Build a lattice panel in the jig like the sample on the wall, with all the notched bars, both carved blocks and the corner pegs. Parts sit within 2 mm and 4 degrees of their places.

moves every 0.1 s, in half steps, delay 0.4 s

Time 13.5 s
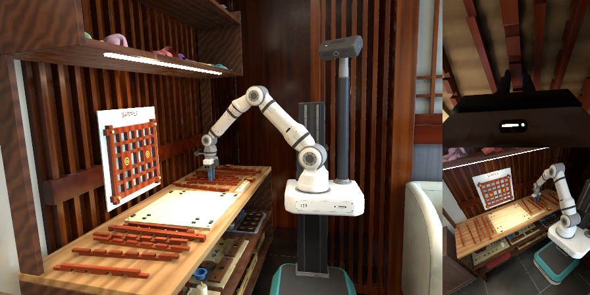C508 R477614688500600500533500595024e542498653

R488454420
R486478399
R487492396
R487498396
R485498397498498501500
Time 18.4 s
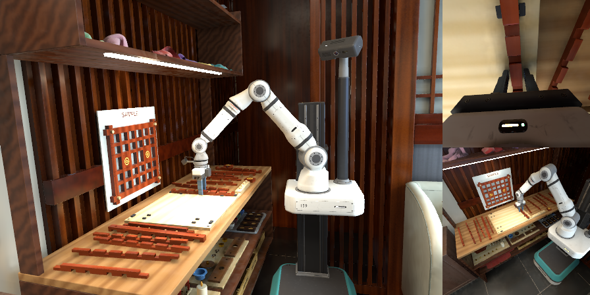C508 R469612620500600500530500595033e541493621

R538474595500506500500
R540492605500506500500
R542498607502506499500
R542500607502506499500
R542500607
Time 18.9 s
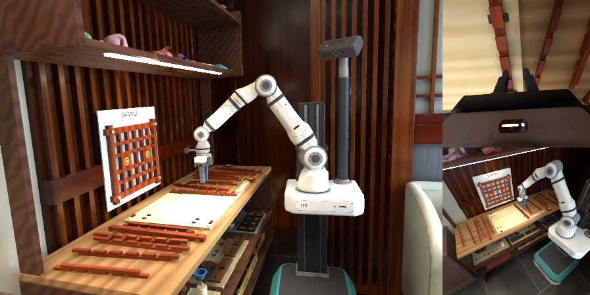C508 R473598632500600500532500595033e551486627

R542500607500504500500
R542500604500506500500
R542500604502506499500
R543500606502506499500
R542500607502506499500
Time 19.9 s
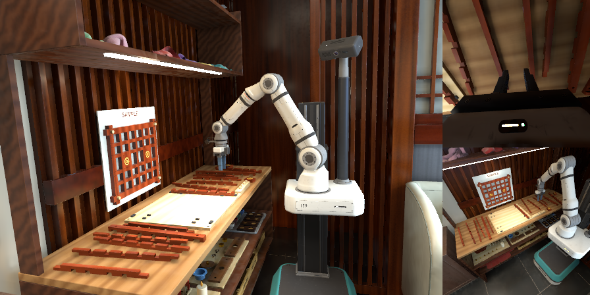C508 R495597688500600500542500591033e560486649

R542500607502506499500
R542500604500506500500
R539502603501506502500
R539508599503506501500
R534520588502504499500
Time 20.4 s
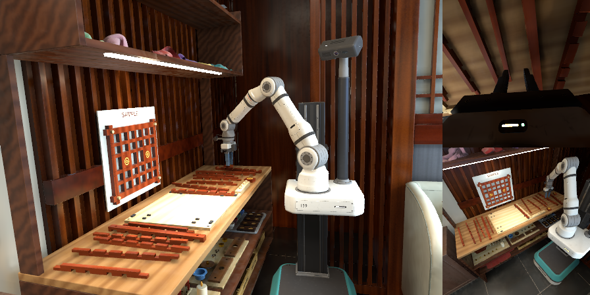C508 R506597716500600499546500589033e562490663

R527532571
R515540541502502499500
R507540514
R500524500
R499510498
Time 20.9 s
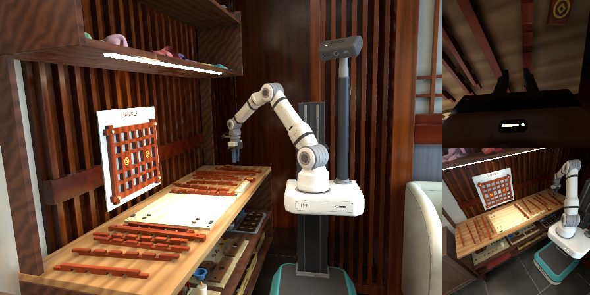C508 R515600742500600499550501587033e563498677

R499500498
hold
hold
hold
R500514500
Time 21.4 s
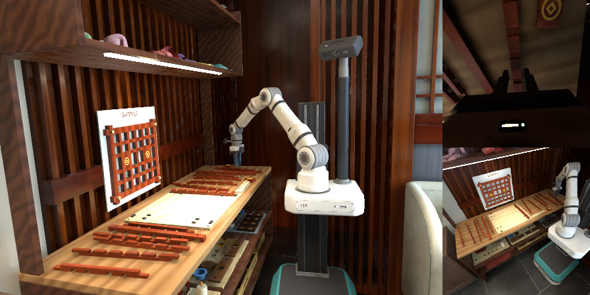C508 R517607745500600500550500586033e562501679

R500530500
R500538500
R502530499
R502518499
hold
hold
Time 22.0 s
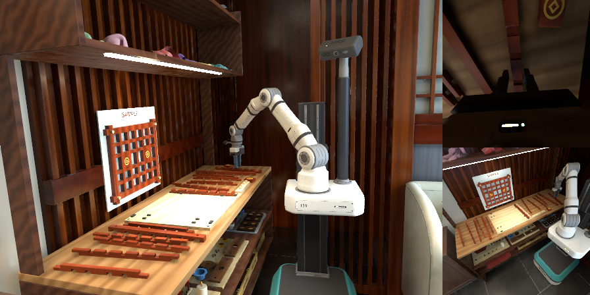C508 R517611745500600500550500586033e561503681

R499498498500500500468
hold
R500500500
hold
hold
hold
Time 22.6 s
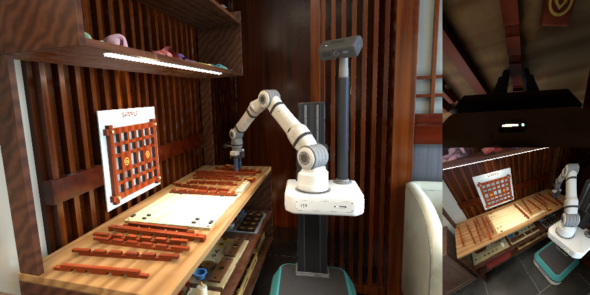C508 R517614745500600500550500586033e561503681

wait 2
R500480500
R499458498
R496430491
R491418475
R480432444500498500500
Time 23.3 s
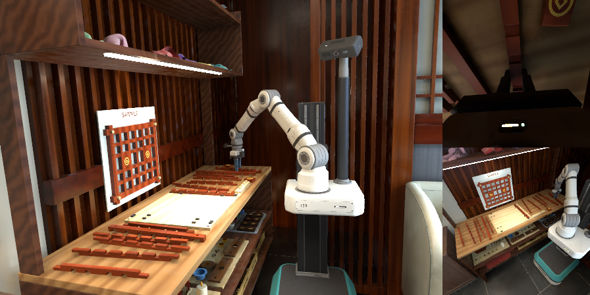C508 R517614745500600500550500586024e561503681

R468458416
R462482398500496500500
R460494395
R461500394498496501500
R462498396
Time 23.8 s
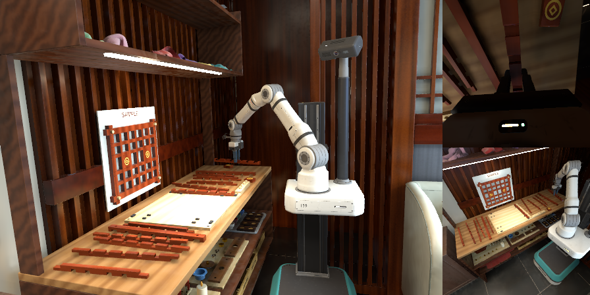C508 R514598737500600500550500587024e563494670

R461498397498498501500
R460498395500496500500
R460500395
R462498396498496501500
R462500396
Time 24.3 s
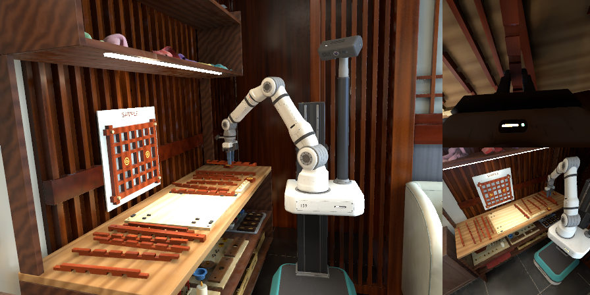C508 R504596710500600500547500588024e562487656

R461500397498498501500
R460498395500496500500
R462498396
R462500396497496499500
R461500397
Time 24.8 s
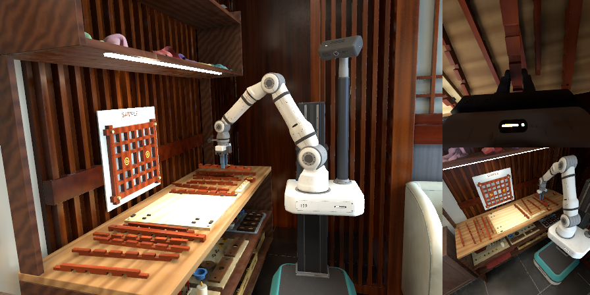C508 R494596682500600500545500589024e560484643

R460500395500496500500
R460498395
R462498396498496501500
R461500397
R461500397498498501500
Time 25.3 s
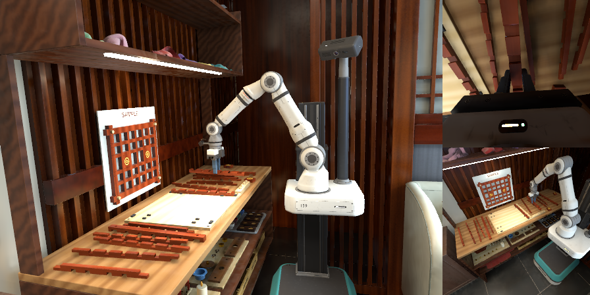C508 R484596654500600500542500591024e556484633

R460500395500496500500
R462500396
R461498397498496501500
R461498397
R461498397498498501500
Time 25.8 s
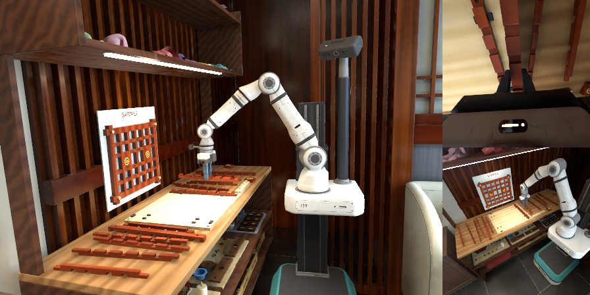C508 R474596626500600500540500592024e550486622

R461500394500496500500
R461500394
R461500397498496501500
R461500397
R461500397500498500500
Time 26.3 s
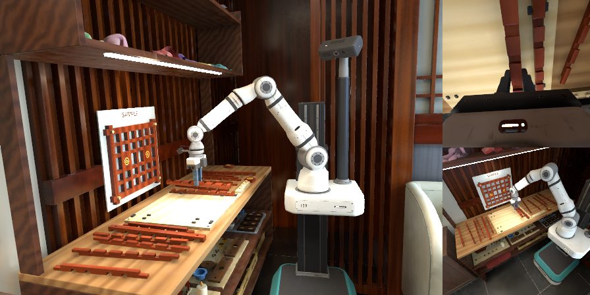C508 R464596599500600500537500593024e542492611

R460500395500496500500
R461500397
R462500398498496501500
R465508403
R469518413
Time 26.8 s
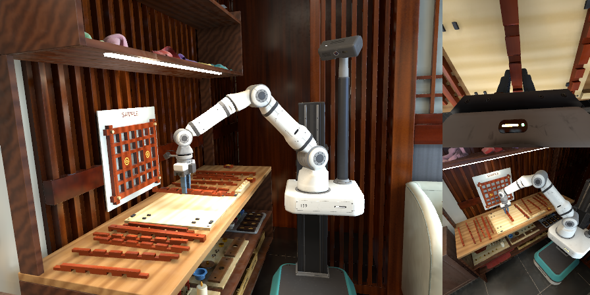C508 R453596571500600501534499594024e533503597

R477532436498498501500
R484542458
R491542479
R496534493500500500500
R498520501
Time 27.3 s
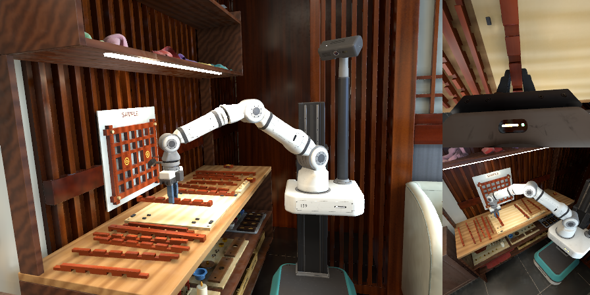C508 R445599546500600500532500595024e525519585

R501510502
hold
hold
hold
hold
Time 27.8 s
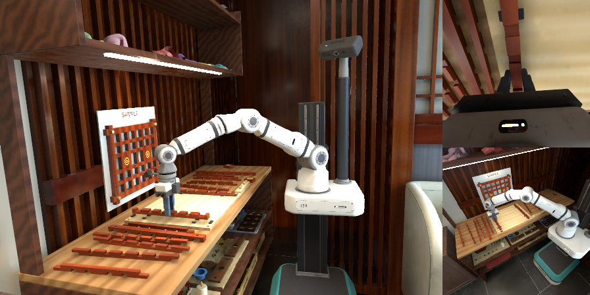C508 R443608542500600500531500595024e523524582

hold
R499500503509500499500
R499502503519500497500
R500506500524500496500
R502506499521502496500
R502502499513500498500
R504500499506500498500
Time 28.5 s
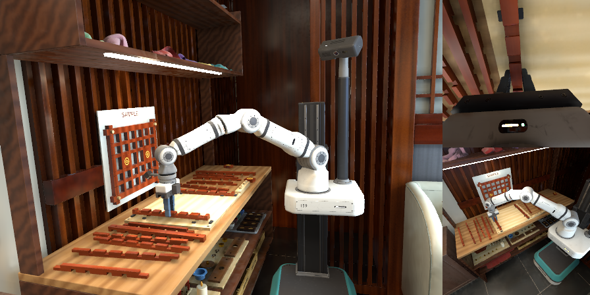C508 R443608543501600504531496595024e522526581

R504502499501500497500
R502506499498500494500
R499506498
R497502495497500499500
R498502497489500505500
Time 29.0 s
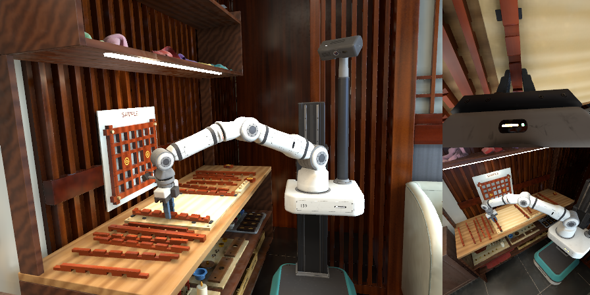C508 R444609542503599517531483593024e521532577

R499504498478502507500
R500506500477502508500
R500508500481502508510
R500506500489500505509
hold
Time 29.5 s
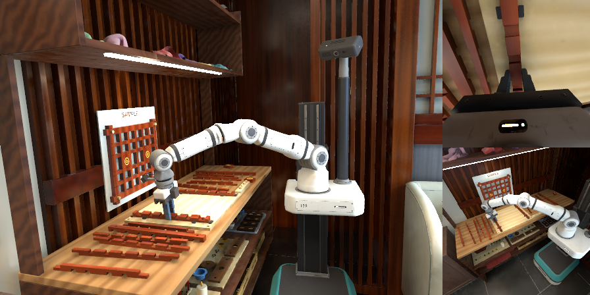C508 R443610542504599511530488595024e521530579

hold
hold
hold
hold
R501478502
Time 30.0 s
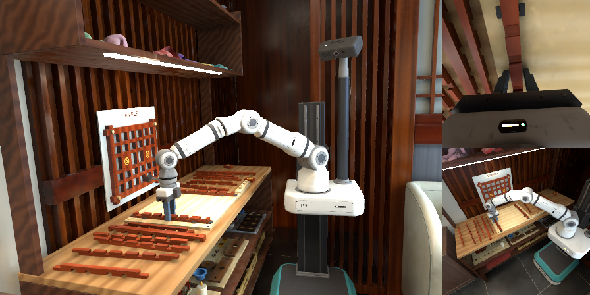C508 R443612542500600500531500595033e522525582

R502456506500500500490
R505436526500502500500
R512434552
R520452581500504500500
R526474601500506500500
R527492609501508497500
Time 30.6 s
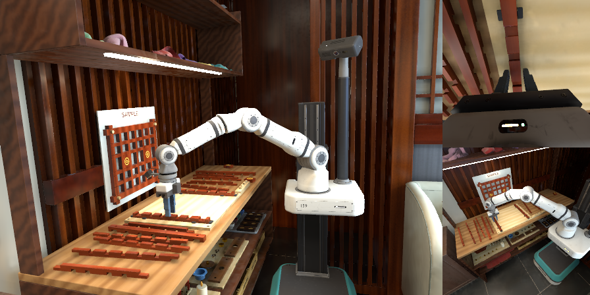C508 R444604544500600500531500595023e524521584

R528496611502506499500
R528500611500506500500
R526500612500506500500
R526500612502506499500
R526500612502506499500
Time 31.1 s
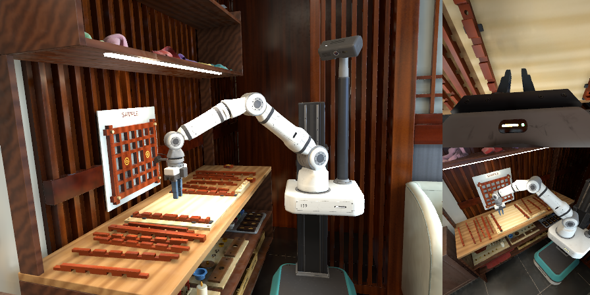C508 R450597569500600500536500593023e531505598

R528498611500506500500
R528498611500506500500
R528500611502506499500
R526500612502506499500
R526500612500506500500
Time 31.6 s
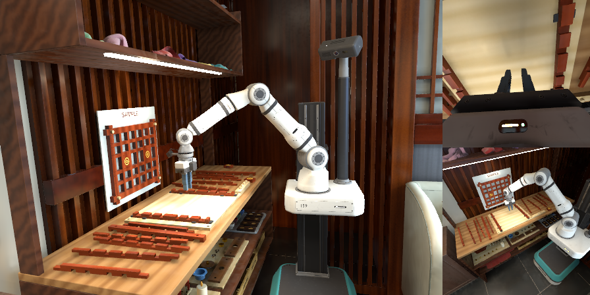C508 R456597599500600499541501591023e538495612

R527500609500506500500
R525502608502506499500
R525506603503506501500
R523520593503506501500
R518534574
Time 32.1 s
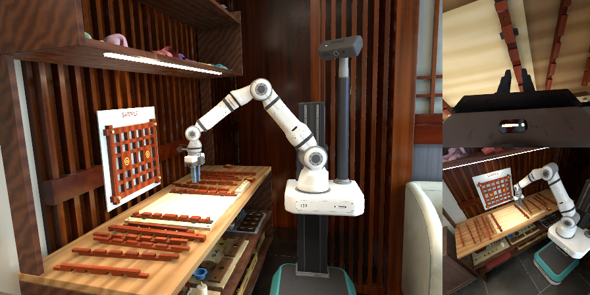C508 R463597628500600499546501589023e543491625

R510542544500502500500
R504540517500502500500
R501524502
hold
hold
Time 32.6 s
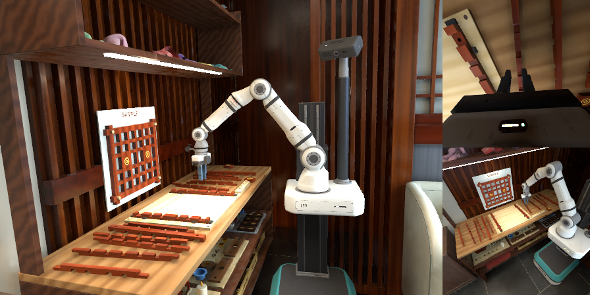C508 R468604650500600500550500587023e543492634

hold
hold
R500516500
R500530500
R500536500
R502530499
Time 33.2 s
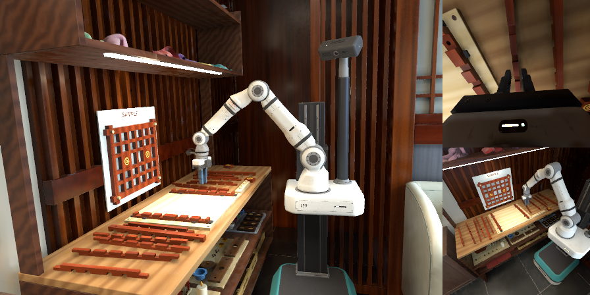C508 R468607650500600500550500587023e542493634

R502518499
hold
R500500500
R500500500500500500478
hold
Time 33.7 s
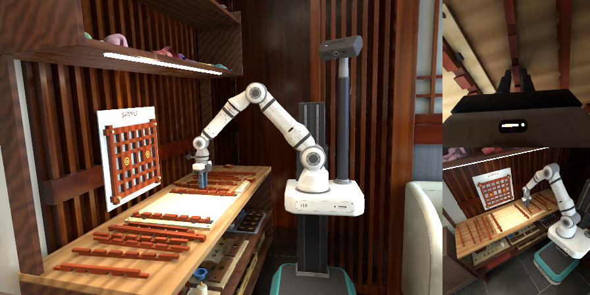C508 R468614650500600500550500587023e538496635

hold
R500500500
hold
hold
R500480500
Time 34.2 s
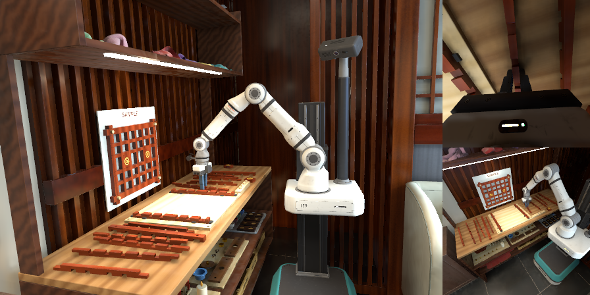C508 R468614650500600500550500587014e538496635

R499456498
R494428492500504500500
R491416482500510500500
R482432462500522500500
R473462444500532500500
R466486434500536500500
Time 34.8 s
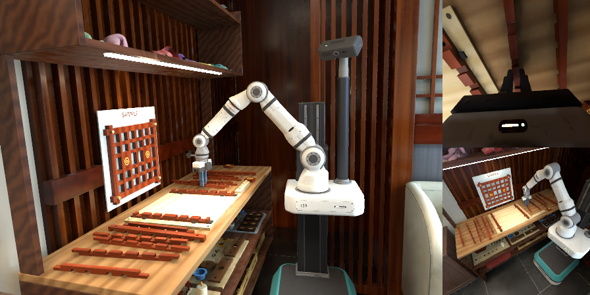C508 R468606649500600500551500586013e542493634

R466496434500538500500
R469500434500538500500
R467500435498538501500
R466500434498536501500
R468500433500536500500
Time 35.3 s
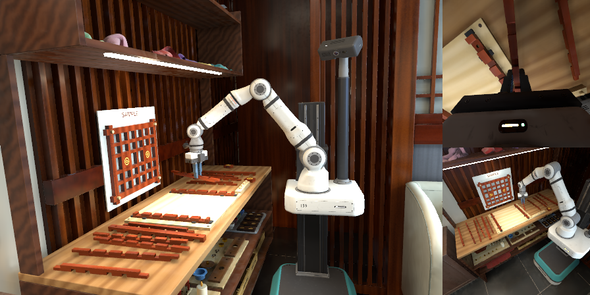C508 R461596635500600500572500569013e542492627

R468502433500538500500
R467500435500538500500
R467498435498538501500
R469498434498538501500
R469500434500538500500
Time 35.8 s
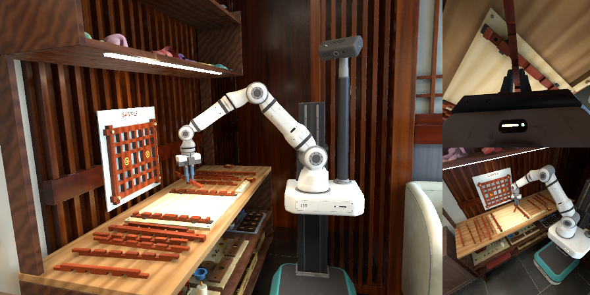C508 R453596618500600500591500541013e536497620

R467500435500536500500
R466500434500536500500
R469500434500538500500
R469502434499536503500
R469508439499534503500
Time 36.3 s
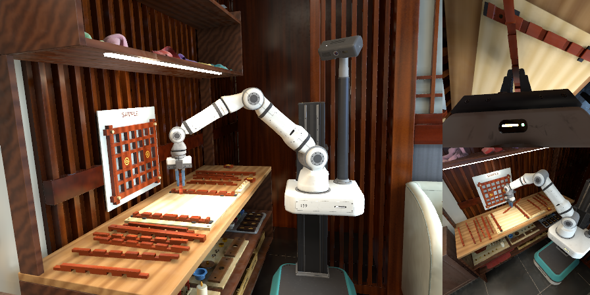C508 R444596600500600500600499507013e530503612

R473518448500530500500
R479530457500524500500
R488536474500514500500
R496534491498506501500
R498522501
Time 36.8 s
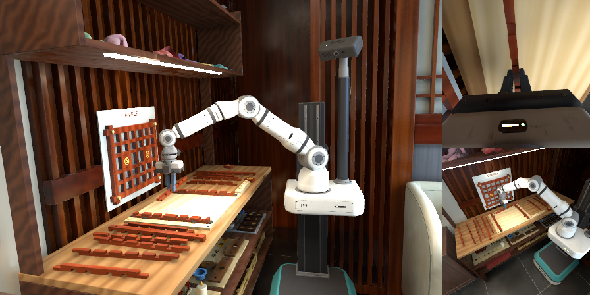C508 R436598584500600500597500476013e523512604

R501510502500500500500
hold
hold
hold
hold
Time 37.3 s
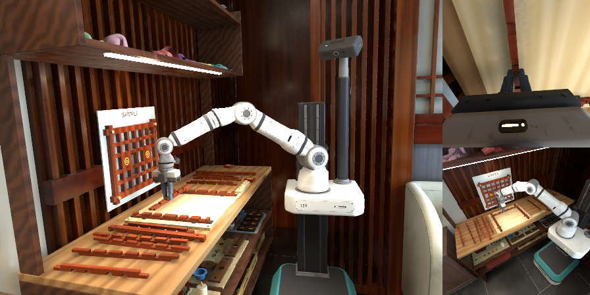C508 R435605581500600500595500469013e520517602

hold
R498500501
R498502501
R498506501
R500510500
R500514500
R500516500
R500516500
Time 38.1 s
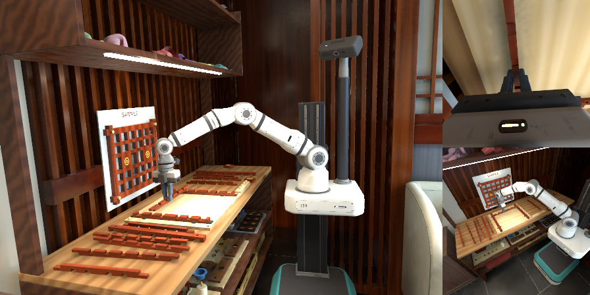C508 R435606581500600500595500469013e520517602

R500516500
R500514500
R500512500500500500510
R500506500500500500509
hold
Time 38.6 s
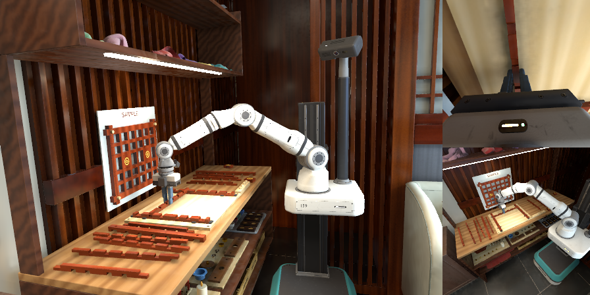C508 R435610581500600500595500469013e519519602

hold
hold
hold
R500482500
R500462500
R500440500
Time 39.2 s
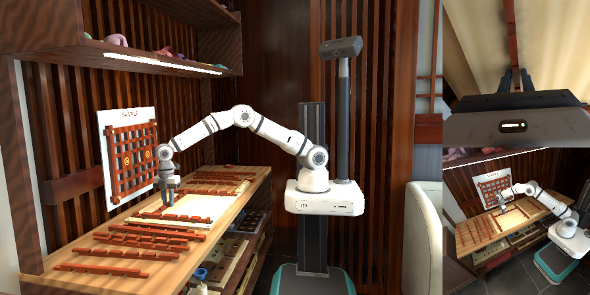C508 R435612581500600500595500469022e519519602

R500432500
R500440500
R500456500
R500478500
hold
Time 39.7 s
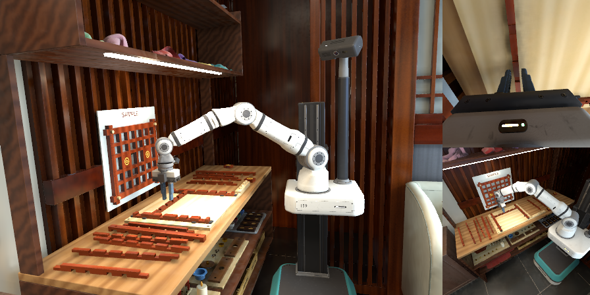C508 R435601581500600500595500469022e521516602

hold
hold
hold
B504500499
B512500497
B520500494
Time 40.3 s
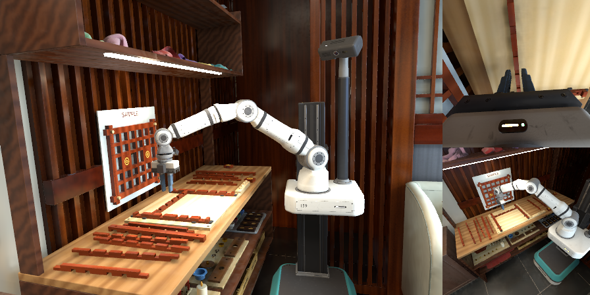C508 R434595581500600500595500469022e522514602

R501502497 B527500491
B534499486
B541499483
B547499482
B551499481
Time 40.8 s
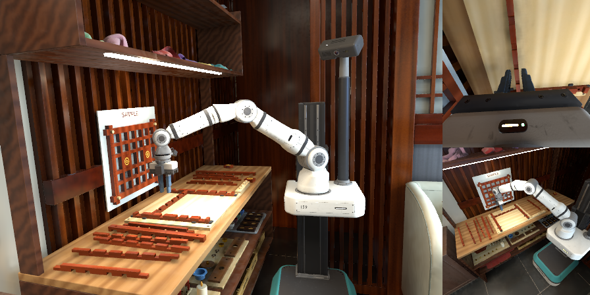C508 R433595574500600500595500469022e520514595

B553498480
B553498479
R499500503 B552498480
R500500500 B550497483
B547497485
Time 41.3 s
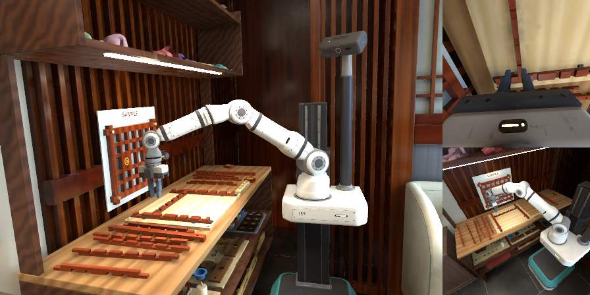C508 R424595558500600500594500465022e512514576

B542497489
B535497493
R501498502 B528496497
B520496502
B512495506
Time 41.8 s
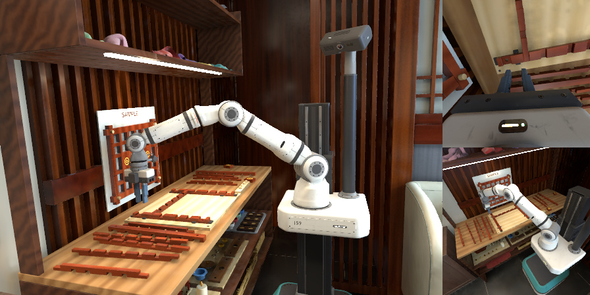C508 R414595545500600500591500459022e503514557

hold
hold
hold
hold
hold
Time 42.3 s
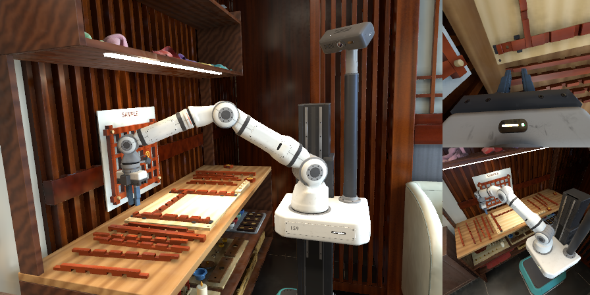C508 R410595539500600500590500457022e499514550

R501500494500492500500 B500500500
R502500489500484500500
R502502482500476500500
R503502479500468500500
R505502475500462500500
